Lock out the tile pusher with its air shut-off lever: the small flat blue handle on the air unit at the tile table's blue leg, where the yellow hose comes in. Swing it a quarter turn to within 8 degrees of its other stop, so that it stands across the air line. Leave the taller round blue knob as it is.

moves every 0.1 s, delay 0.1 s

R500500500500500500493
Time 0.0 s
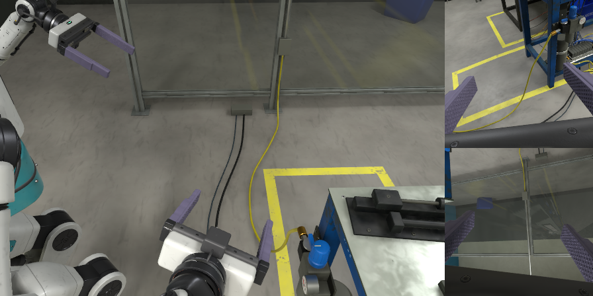C541 R505622347524538589408480533128e423632284 L431609465586546476472501404128e313624483

R502501501497499495500
R504504502493497488480
R508507504489495481500
R511509505485493475465
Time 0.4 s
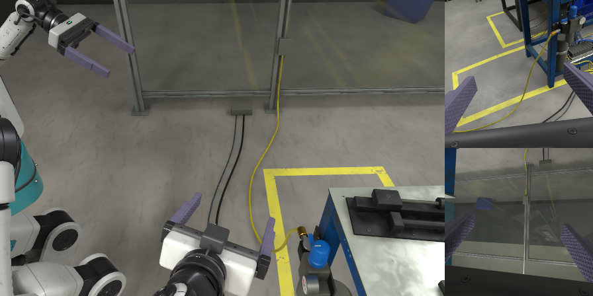C541 R506624347526541587405494531121e423633284 L431609465586546476472501404128e313624483

R513511506481491471500
R514512507477489468484
R516513508475486467500
R517513509474485468485
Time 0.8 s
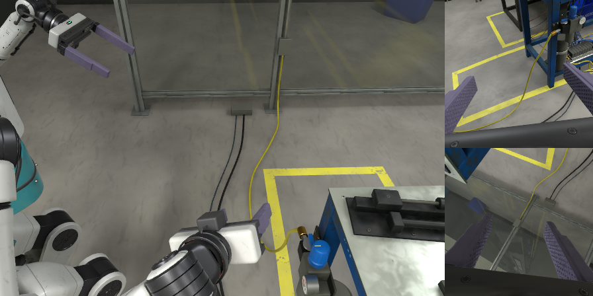C541 R512629350535553577411544510077e426632285 L431609465586546476472501404128e313624483

R517514509473484469500
R517513509472483470484
R517514509471481473500
R517514509470480475485e520478489
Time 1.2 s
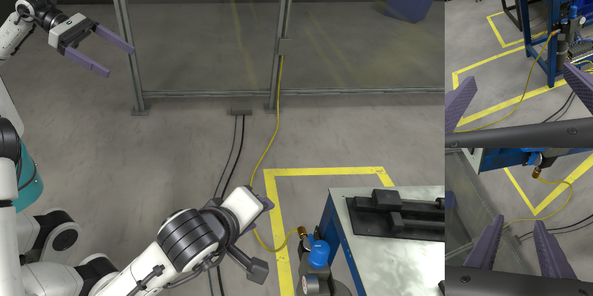C541 R520635355544564563444574464045e431629283 L431609465586546476472501404128e313624483

R517513509469480476500
R517513509468479478500
R517514509468478480500
R517514508468477482500
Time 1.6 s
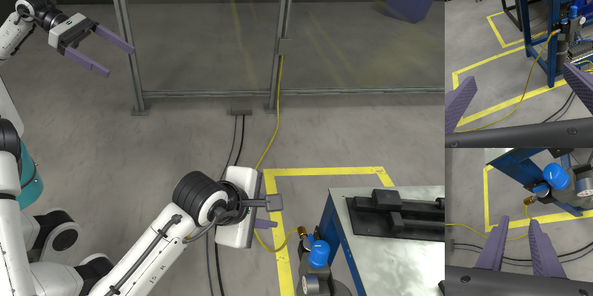C541 R528641359551574544488557419030e442618279 L431609465586546476472501404128e313624483

R516513508467476485500
R516514508466476487500e541453507
R516514507466475488500e541448513
R516514506466474491500
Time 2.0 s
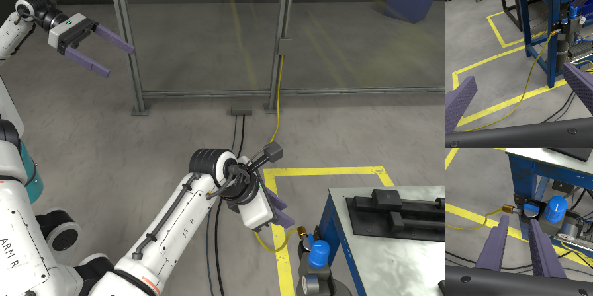C541 R535647362556579524531507405030e458601280 L431609465586546476472501404128e313624483

R515514504465474493500
R515513504465474495500
R514514503465474498500
R513514502465474500500
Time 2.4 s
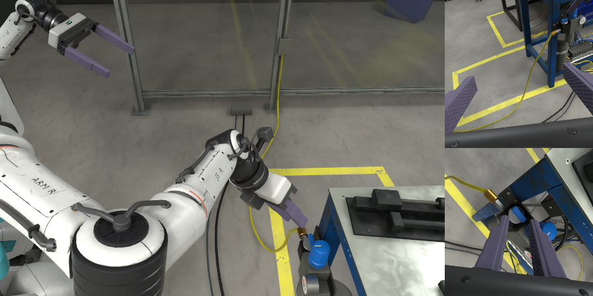C541 R542654364558581503563457435030e476575293 L431609465586546476472501404128e313624483

R511512501467476501500e520472552
R510510500471479503500
R508509499477483504500
R506507499482487503500
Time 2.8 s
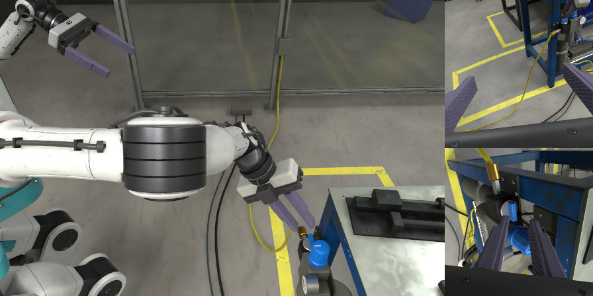C541 R547659364558580484579440487030e485561316 L431609465586546476472501404128e313624483

R503504499489492502500
hold
R500500500
hold
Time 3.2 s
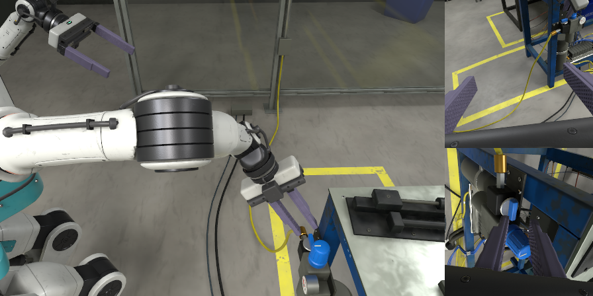C541 R548661364557579479581442503030e487560325 L431609465586546476472501404128e313624483

R500500500500500500500
R502504500502499502500
R504510499505497506500
R506516498507496509500
R508518499508495510500e499504492
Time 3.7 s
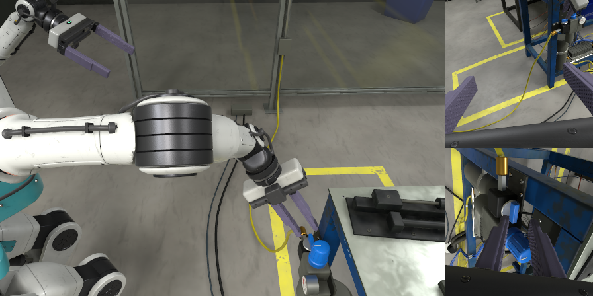C541 R549663364554582483584445502030e487561322 L431609465586546476472501404128e313624483

R508516500508495509500e500504496
R507513500506496507471e501506498
R505511499504498504500e501505500
R503507500e501501503
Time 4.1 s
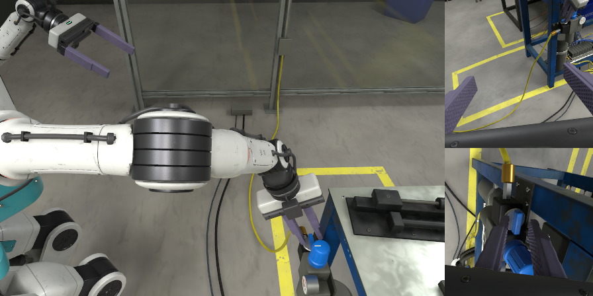C541 R553670363543590495590457503030e487563320 L431609465586546476472501404128e313624483

R501503500500500500500e501500504
Re501499504
hold
hold
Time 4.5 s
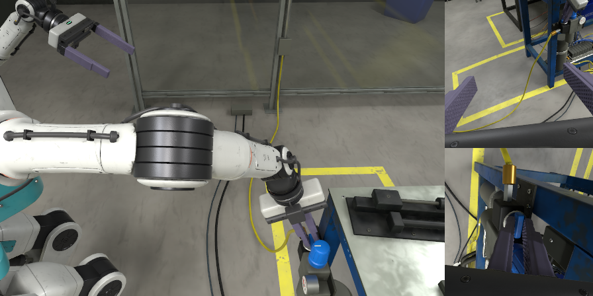C541 R553672363542591497591458503013e487563321 L431609465586546476472501404128e313624483

hold
hold
R501500500506512499500
R501500500512526499500
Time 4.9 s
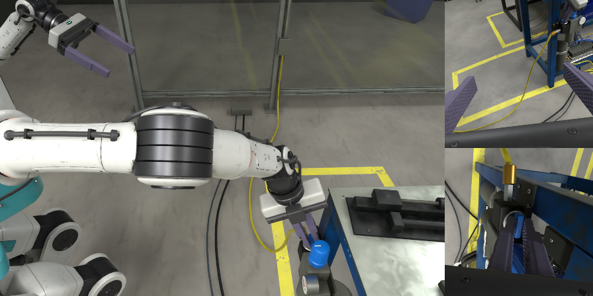C541 R553672363542591497591458500013e487563321 L431609465586546476472501404128e313624483

R501500500517536499500e500496504
R501501500520543498500
R500502500521547498500
R500503499522547498500
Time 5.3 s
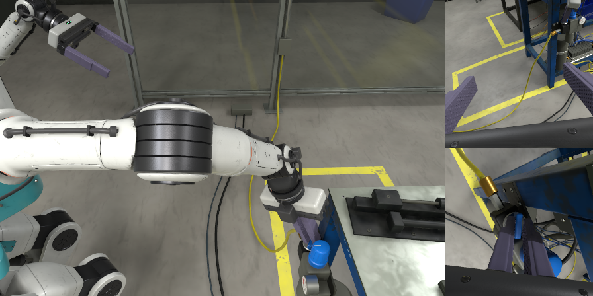C541 R553671363542591497572464441012e487562322 L430609465586546476472501404128e313624483

R500504500522547498500e500501500
R500505500521545499500e501499505
R499505500518536499500e500498502
R499505500513526499500e500501499
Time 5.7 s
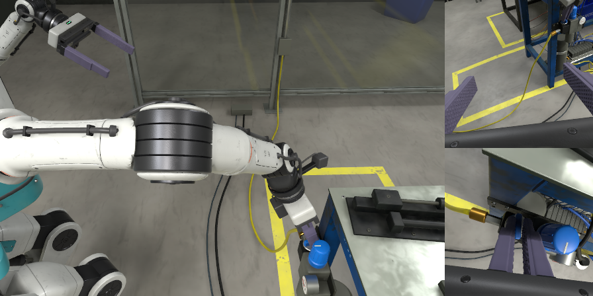C541 R554671363542591496515489402011e487562322 L430609465586545476472501404128e313624483

R499505501506514500500
R499505501502505501500
hold
hold
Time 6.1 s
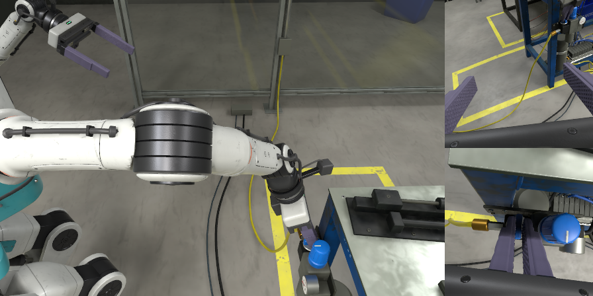C541 R554671363542590496498497400011e487562322 L430609465586546476472501404128e313624483

R499504501501501501510
R499503501501501501507
R499502501
R499501501
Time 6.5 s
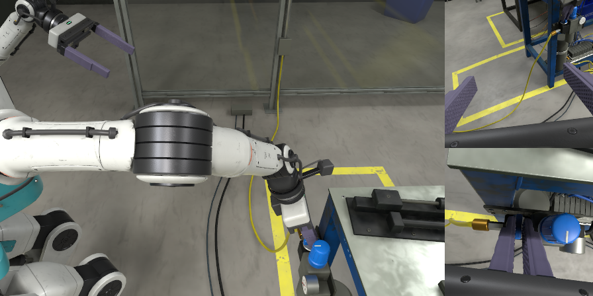C541 R554671363542591497498497400011e487562321 L431609465586546476472501404128e313624483

hold
R500498500
R498495500500500499500
R496492501499500498500
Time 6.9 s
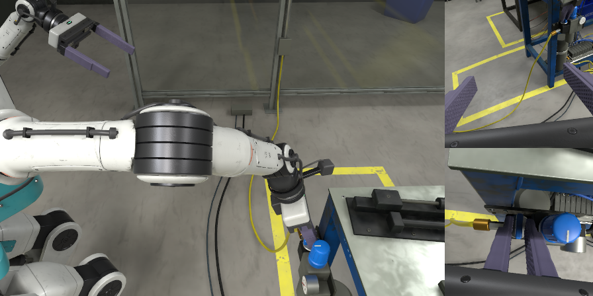C541 R553670363542591497497498400018e487562321 L431609465586546476472501404128e313624483

R492485502498499497500
R486478505497498495500
R480473508496498493500
R476472512495498491540
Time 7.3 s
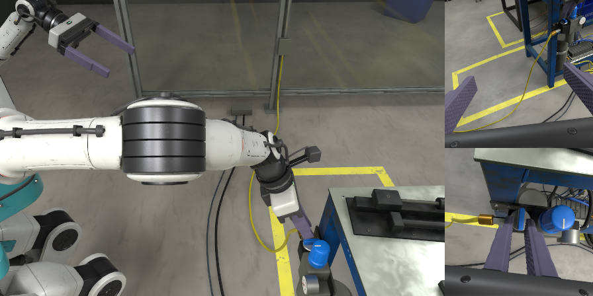C541 R548663365548588495499494400018e485558319 L431609465586546476472501404128e313624483

R474474515494497490540
R475478516494497491540
R480484514495498493540
R486490510497499495537
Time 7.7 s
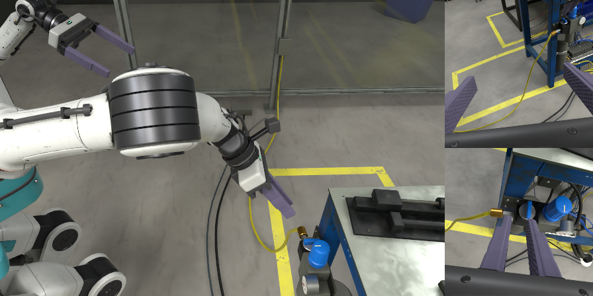C541 R537651372560579490502486401034e483551321 L431609465586546476472501404128e313624483

R492496506
hold
hold
hold
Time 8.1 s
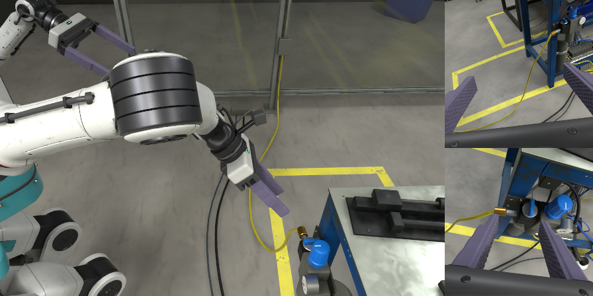C541 R534650374563577489502485401060e483549325 L431609465586546476472501404128e313624483

hold
hold
hold
hold
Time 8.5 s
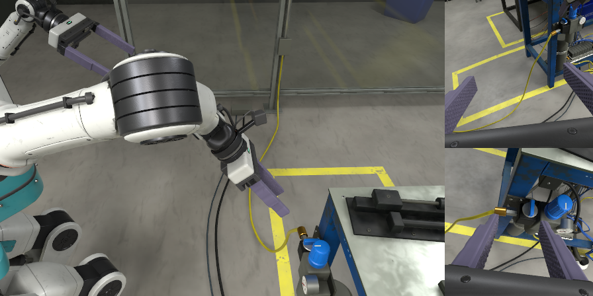C541 R535650374563577489502485401060e483549325 L431609465586546476472501404128e313624483

hold
hold
hold
hold
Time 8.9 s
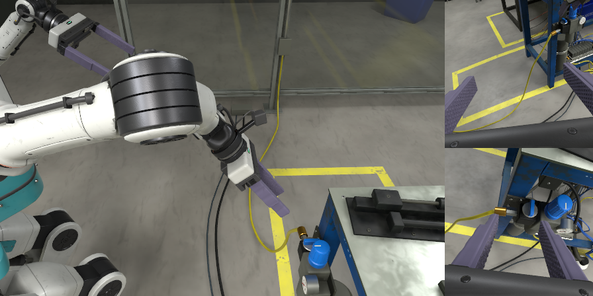C541 R535650374563577489502485401060e483549325 L431609465586546476472501404128e313624483

done
